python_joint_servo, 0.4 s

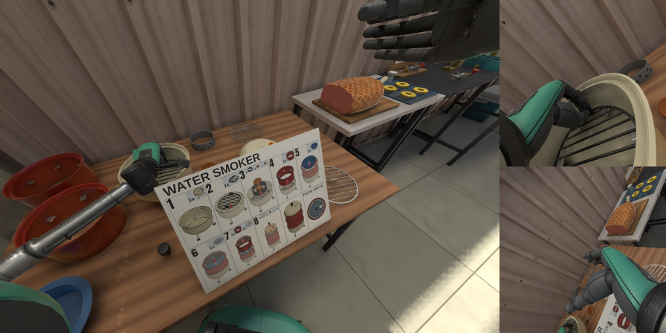R joints 67 60 -23 135 -120 64 -51, 489 -100 481, 39 91 -16, 89 -41 -18, 96, tips 15 -12 123, 21 106 124, 4 106 125, -13 107 122, -28 104 102. L joints 5 57 -10 120 -12 -66 75, 541 414 102, 44 30 -84, -72 -44 -54, 0, tips 15 -41 123, 24 -56 126, 7 -56 127, -10 -42 56, -22 -42 51. Torso joints 200. Base. Head 10 36. Camera 164 15 508, 68 14 -72, 16 -99 -3
right.servo_j([1.176, 1.050, -0.407, 2.358, -2.087, 1.116, -0.897])
right.gripper.move(0.096)
right.move_thumb(0.015, -0.012, 0.123)
right.move_index(0.021, 0.106, 0.124)
right.move_middle(0.004, 0.106, 0.125)
right.move_ring(-0.013, 0.107, 0.122)
right.move_little(-0.028, 0.104, 0.102)
left.servo_j([0.080, 0.999, -0.169, 2.088, -0.201, -1.147, 1.306])
left.gripper.move(0.000)
left.move_thumb(0.015, -0.041, 0.123)
left.move_index(0.024, -0.056, 0.126)
left.move_middle(0.007, -0.056, 0.127)
left.move_ring(-0.010, -0.042, 0.056)
left.move_little(-0.022, -0.042, 0.051)
torso.move(0.200)
base.move(0.000, 0.000, 0.000)
head.move(0.168, 0.621)

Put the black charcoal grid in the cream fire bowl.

left.servo_j([0.075, 0.996, -0.168, 2.088, -0.215, -1.141, 1.314])
left.gripper.move(0.011)
left.move_thumb(0.015, -0.032, 0.123)
left.move_index(0.025, -0.062, 0.125)
left.move_middle(0.007, -0.063, 0.125)
left.move_ring(-0.010, -0.042, 0.059)
left.move_little(-0.021, -0.040, 0.053)
